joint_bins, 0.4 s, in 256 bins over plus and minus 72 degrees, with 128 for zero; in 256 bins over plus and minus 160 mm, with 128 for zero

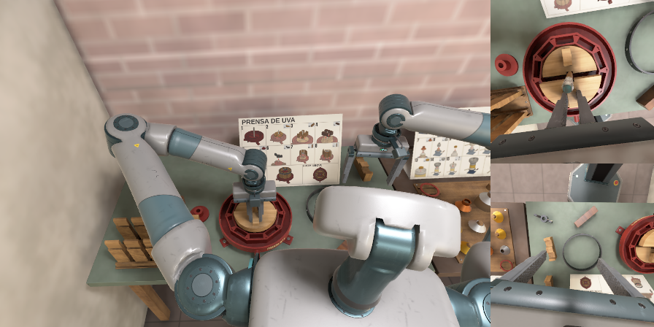R joints 103 40 -86 119 104 -95 80, 500 -165 249, 0 0 -100, 0 100 0, 128. L joints 108 43 -112 139 -89 74 101, 406 186 128, 0 -1 -100, 14 -99 1, 21. Torso joints 654. Base. Camera -113 122 925, 69 12 -71, 12 -99 -5

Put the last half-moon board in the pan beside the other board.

128 128 128 128 128 128 128 255 126 128 127 127 127 128 126 1 128 128 128 128
